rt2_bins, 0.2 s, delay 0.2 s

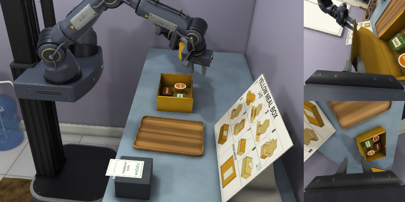R 639 -165 1038, 12 41 -90, -94 33 3, 39. L 595 87 1039, 57 -81 -13, -23 0 -97, 14. Base. Camera 578 -1299 1593, -9 84 -53, 99 12 2

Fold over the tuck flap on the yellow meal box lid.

0 128 128 128 128 128 128 164 128 128 123 128 100 128 234 128 128 128
